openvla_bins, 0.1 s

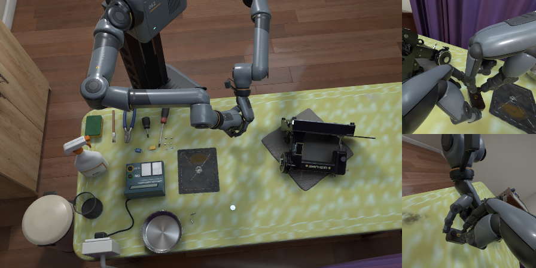R 115 -28 1248, 13 43 89, 92 -40 6, 0, tips 17 34 124, 24 57 125, 6 44 67, -13 41 60. L 127 -21 1289, -51 72 48, -71 -66 25, 32, tips 18 -11 124, 26 -74 125, 6 -45 63, -14 -43 56. Camera 1994, -1 -43 -90

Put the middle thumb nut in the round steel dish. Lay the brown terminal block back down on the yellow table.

128 126 126 128 128 128 0 128 128 128 128 128 128 128 128 128 128 128 128 128 128 128 128 128 128 45 128 128 128 128 128 128 128 128 128 128 128 128
